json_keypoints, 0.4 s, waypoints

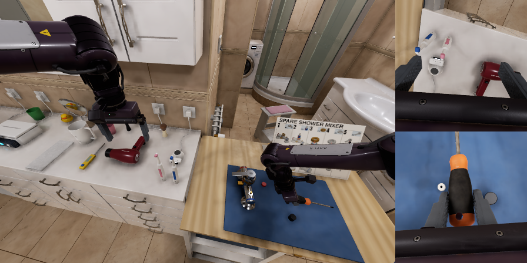R 421 -419 93, -10 -57 -81, -98 17 0, 33. L 487 225 401, 0 0 -100, 0 100 0, 110. Base. Camera 142 -1 731, 75 0 -66, 0 -100 0
{"right": {"points": [432.9, -350.4, 190.9, 446.9, -424.0, 93.4, 394.4, -414.7, 93.5]}, "left": {"points": [487.0, 225.3, 520.6, 486.6, 290.3, 400.6, 486.6, 160.3, 400.6]}, "base": [0.0, 0.0, 0.000]}

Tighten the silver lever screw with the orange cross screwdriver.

{"right": {"points": [402.9, -323.7, 327.9, 435.0, -355.5, 213.7, 384.0, -365.0, 213.8]}, "left": {"points": [485.6, 224.9, 521.2, 485.3, 289.9, 401.2, 485.3, 159.9, 401.2]}, "base": [-0.2, -0.2, 0.000]}
